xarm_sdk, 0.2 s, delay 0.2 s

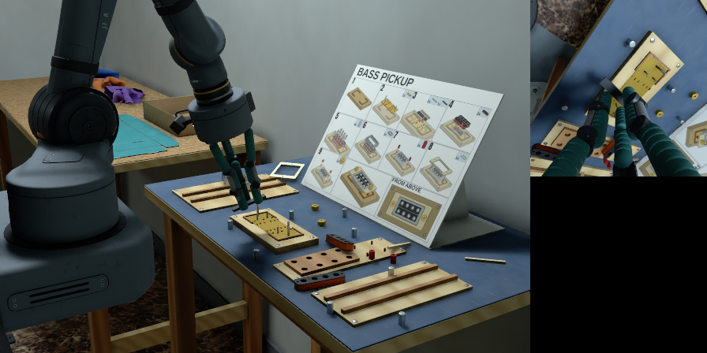R 419 181 82, 30 0 -95, 14 99 4, 18. Base. Camera -104 -839 493, 46 83 -31, 88 -48 -1
arm.set_servo_cartesian([419.3, 181.0, 82.2, 177.4, 17.3, 171.4])
arm.set_gripper_position(118)
base.move(0.0, 0.0, 0.0)

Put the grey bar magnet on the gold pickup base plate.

arm.set_servo_cartesian([437.2, 184.0, 81.5, 175.4, 6.7, 141.9])
arm.set_gripper_position(0)
base.move(0.0, 0.2, 0.0)
